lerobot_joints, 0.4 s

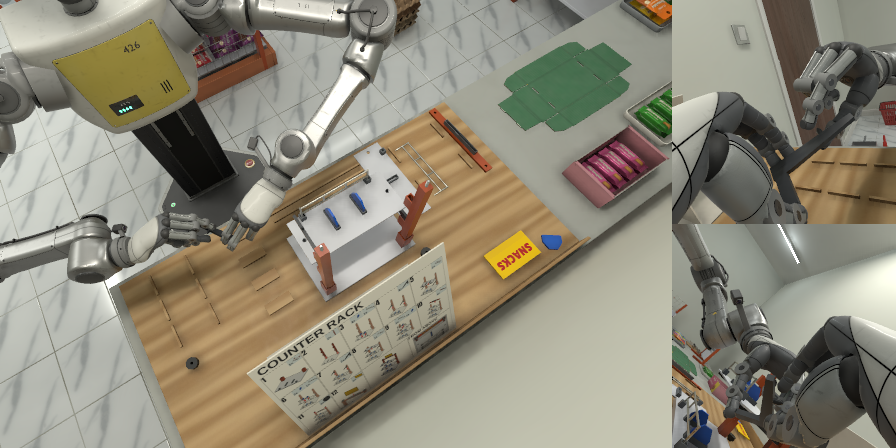R joints 37 61 -52 134 59 0 -5, 522 -30 980, 36 77 -53, 1 57 82, 14, tips 15 29 134, 16 72 136, 7 47 80, -11 43 71. L joints 71 66 -89 121 -1 -2 103, 546 22 952, -3 -58 -81, -59 67 -46, 45, tips 13 -17 134, 25 -79 136, 6 -78 135, -11 -46 60. Torso joints 633. Base. Camera 920 67 1701, -33 19 -92, 54 84 -2
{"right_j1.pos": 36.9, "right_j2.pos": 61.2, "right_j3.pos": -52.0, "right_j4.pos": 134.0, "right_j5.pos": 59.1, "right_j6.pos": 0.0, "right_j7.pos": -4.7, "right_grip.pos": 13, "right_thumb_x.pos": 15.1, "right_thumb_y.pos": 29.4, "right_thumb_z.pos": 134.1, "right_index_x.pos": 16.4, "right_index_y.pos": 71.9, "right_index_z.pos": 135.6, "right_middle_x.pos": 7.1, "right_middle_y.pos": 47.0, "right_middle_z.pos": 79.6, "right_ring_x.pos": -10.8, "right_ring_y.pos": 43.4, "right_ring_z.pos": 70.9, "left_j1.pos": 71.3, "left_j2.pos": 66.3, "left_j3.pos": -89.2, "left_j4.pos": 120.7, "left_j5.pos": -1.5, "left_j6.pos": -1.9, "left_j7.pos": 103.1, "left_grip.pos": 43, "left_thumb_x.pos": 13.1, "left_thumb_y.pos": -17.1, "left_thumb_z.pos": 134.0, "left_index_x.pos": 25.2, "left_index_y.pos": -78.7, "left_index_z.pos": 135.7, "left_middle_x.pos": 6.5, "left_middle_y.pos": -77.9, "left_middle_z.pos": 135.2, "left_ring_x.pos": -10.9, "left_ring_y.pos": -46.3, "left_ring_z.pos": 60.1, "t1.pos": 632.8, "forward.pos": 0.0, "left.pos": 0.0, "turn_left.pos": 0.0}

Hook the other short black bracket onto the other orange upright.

{"right_j1.pos": 37.6, "right_j2.pos": 57.8, "right_j3.pos": -54.1, "right_j4.pos": 131.3, "right_j5.pos": 58.2, "right_j6.pos": 1.0, "right_j7.pos": -6.4, "right_grip.pos": 13, "right_thumb_x.pos": 15.2, "right_thumb_y.pos": 29.3, "right_thumb_z.pos": 134.1, "right_index_x.pos": 16.0, "right_index_y.pos": 72.1, "right_index_z.pos": 135.6, "right_middle_x.pos": 7.0, "right_middle_y.pos": 47.4, "right_middle_z.pos": 79.8, "right_ring_x.pos": -10.8, "right_ring_y.pos": 43.4, "right_ring_z.pos": 71.0, "left_j1.pos": 71.3, "left_j2.pos": 66.3, "left_j3.pos": -89.1, "left_j4.pos": 120.8, "left_j5.pos": -1.5, "left_j6.pos": -1.9, "left_j7.pos": 103.1, "left_grip.pos": 29, "left_thumb_x.pos": 15.2, "left_thumb_y.pos": -39.4, "left_thumb_z.pos": 129.8, "left_index_x.pos": 24.8, "left_index_y.pos": -67.4, "left_index_z.pos": 133.4, "left_middle_x.pos": 6.6, "left_middle_y.pos": -67.6, "left_middle_z.pos": 132.2, "left_ring_x.pos": -10.9, "left_ring_y.pos": -45.4, "left_ring_z.pos": 60.6, "t1.pos": 632.8, "forward.pos": 0.0, "left.pos": 0.0, "turn_left.pos": 0.0}
